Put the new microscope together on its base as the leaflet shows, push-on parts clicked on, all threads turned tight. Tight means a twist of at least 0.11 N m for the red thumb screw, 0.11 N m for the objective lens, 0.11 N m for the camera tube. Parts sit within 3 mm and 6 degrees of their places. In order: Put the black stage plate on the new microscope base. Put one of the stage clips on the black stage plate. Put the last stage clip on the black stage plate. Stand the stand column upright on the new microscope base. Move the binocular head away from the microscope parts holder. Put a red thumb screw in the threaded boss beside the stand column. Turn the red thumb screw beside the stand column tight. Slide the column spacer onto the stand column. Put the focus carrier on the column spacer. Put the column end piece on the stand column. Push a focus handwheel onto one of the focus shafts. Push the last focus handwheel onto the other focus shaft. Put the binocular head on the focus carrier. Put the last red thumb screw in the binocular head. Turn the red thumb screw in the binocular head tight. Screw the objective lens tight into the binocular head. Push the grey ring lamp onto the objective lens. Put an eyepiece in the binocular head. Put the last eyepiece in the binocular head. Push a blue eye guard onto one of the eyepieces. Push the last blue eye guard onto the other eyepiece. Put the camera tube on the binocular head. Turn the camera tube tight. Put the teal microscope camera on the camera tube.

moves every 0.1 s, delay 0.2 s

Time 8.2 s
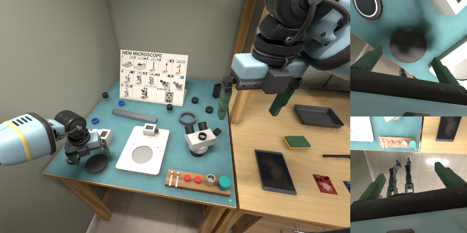C544 R539558319499600501600501509110e606538302 L414648345500600500594500535110e383566280 E494543

L498519502
L498522501
L499518501
L500510500501500501500
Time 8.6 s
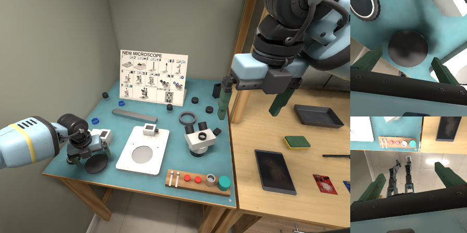C544 R539558319499600501600501509110e606538302 L413655345500600500593500536110e385569280 E494543

L500503499
L499500500
hold
L500500500500500500475
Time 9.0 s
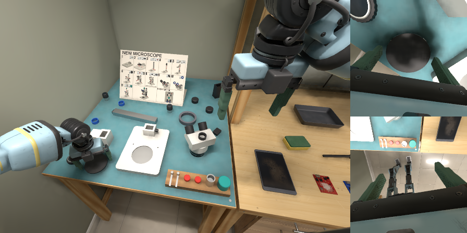C544 R539558319499600501600501509110e606538302 L413657345499600500593500536110e386570280 E494543

hold
L500500500
hold
L500498500
